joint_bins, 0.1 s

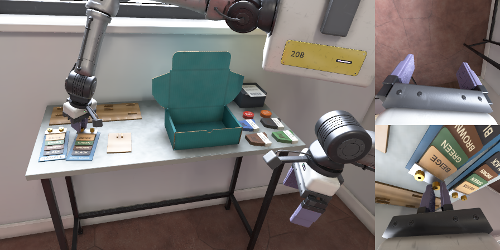R joints -18 101 -46 91 81 -31 -61, 206 -719 843, -8 -25 -97, 95 -30 0, 15. L joints 54 14 -68 104 -122 99 -7, 442 -36 963, 2 -16 -99, -100 -9 0, 94. Torso joints 399. Base. Camera 900 -199 1395, -82 -16 -54, -25 97 8

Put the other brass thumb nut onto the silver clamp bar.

128 128 128 128 128 128 128 0 128 128 128 128 128 128 128 255 128 128 128 128
